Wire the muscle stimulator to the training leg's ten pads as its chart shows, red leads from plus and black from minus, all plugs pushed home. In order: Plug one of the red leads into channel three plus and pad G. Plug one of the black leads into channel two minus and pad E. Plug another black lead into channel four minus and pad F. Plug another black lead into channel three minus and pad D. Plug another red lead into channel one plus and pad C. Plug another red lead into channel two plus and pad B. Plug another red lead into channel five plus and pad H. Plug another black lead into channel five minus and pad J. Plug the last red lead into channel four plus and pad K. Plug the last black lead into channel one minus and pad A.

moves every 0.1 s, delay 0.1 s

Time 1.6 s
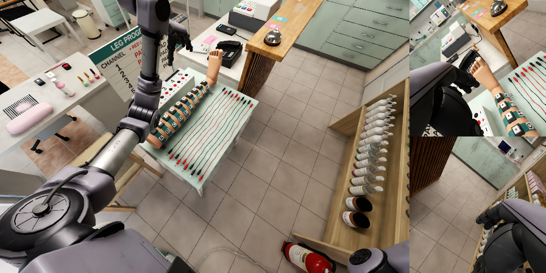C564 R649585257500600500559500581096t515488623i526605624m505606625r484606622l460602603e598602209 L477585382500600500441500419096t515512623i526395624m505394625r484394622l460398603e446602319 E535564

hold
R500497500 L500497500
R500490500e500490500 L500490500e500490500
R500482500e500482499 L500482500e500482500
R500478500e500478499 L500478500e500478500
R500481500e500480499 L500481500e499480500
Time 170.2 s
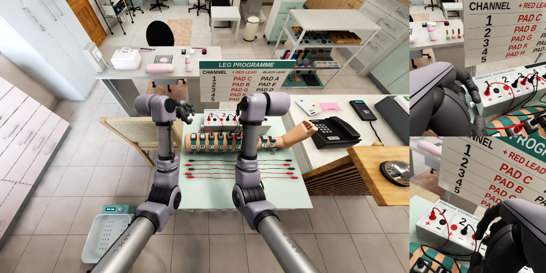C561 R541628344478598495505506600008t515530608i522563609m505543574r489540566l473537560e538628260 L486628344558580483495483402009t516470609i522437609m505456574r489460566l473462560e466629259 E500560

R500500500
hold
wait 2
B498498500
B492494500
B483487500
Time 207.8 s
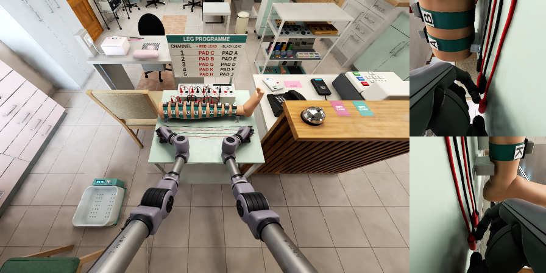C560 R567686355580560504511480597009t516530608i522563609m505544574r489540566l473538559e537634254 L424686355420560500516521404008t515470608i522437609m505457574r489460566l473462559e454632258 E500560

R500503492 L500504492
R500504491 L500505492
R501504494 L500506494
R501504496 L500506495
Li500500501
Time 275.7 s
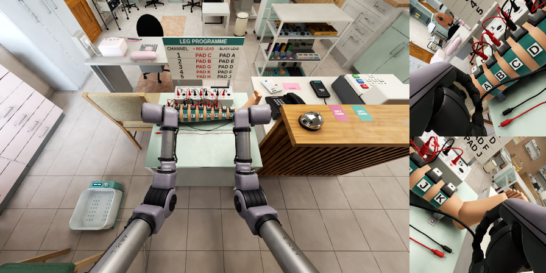C560 R562643356520598501511497599000t515536608i522557610m505545562r488542556l472540551e540631260 L441643357480598499514502401000t515464608i522443609m505455562r488457556l472460551e461630261 E500560

R493454487497498519500 L506455487498504481500
R493458488497498518500 L505459487498504482500
R494462489497498516500 L505463489498503484500
R495469492497498513500 L504469491498502487500
R497479494498499509500 L503478494498501490500
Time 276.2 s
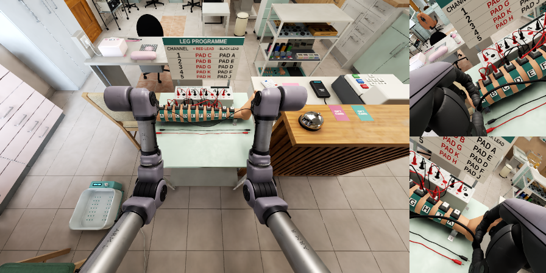C560 R556620349488599498506503600000t515536608i522557610m505545562r488542556l472540551e548624268 L445621350512599497506497400000t515464608i522444609m505455562r488457556l472460551e453625268 E500560

R500490497 L501490497
R500498499499501502500t502507497i500493496r500501500l500500499 Lt501494498i499507496
Rt502504499i500496498 Lt501497499i500504498
Rm500500501r500500501l500499500 Lm500500501r500500501
Rl500500501 Ll500500501
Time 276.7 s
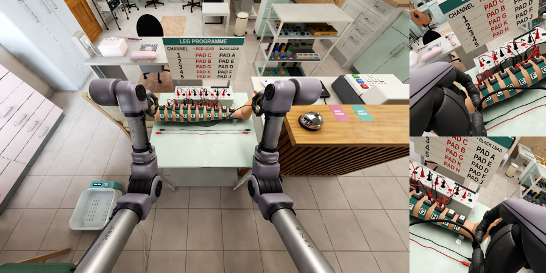C560 R555615348480598495505506600000t515535608i522557610m505545562r488543555l472540551e551622270 L447615348520598496504495400000t515464608i522444609m505455562r488457556l472460551e450622270 E500560

Rt501504498
hold
hold
B503500500
B512500500
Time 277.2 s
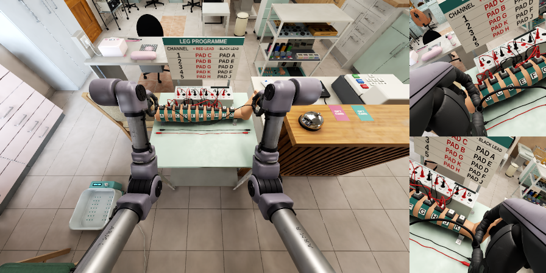C560 R555615348480598495505506600000t516535608i522557610m505545563r488543556l472540552e551622270 L447615348520598495504495400000t515465608i522444609m505455563r488457556l472460552e450622270 E500560

B526501500
B539501500
B549502500
L500500500 B557502500
B563502500
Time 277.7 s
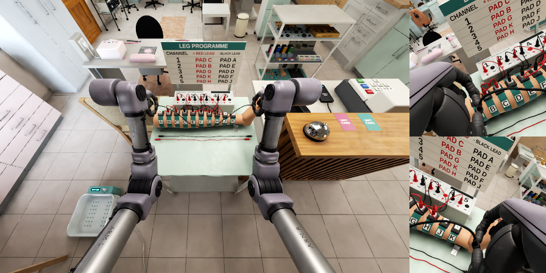C560 R555618349480598496506506600000t516535608i522557610m505545563r488543556l472540552e550625274 L446618350520598495503495400001t515465608i522444610m505455563r488457556l472460552e448625275 E500560

B564502500
B564502500
B559502500
B554502499
B545501499
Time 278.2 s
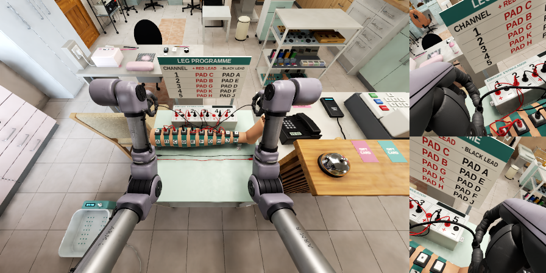C561 R554616348480598495505506600000t516535608i522557610m505545563r488543556l472540552e550623271 L446616349520598495504494400001t515465608i522444610m505455563r488457556l472460552e449624271 E500560

B532501500
B520501500
hold
hold
hold
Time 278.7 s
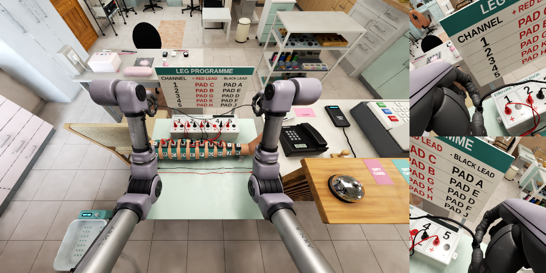C560 R559614348480598495504506600000t516535608i522557610m505545563r488543556l472540552e556621270 L450614348520598496505495400001t515465608i522444610m505455563r488457556l472460552e454622269 E500560

hold
hold
hold
hold
hold
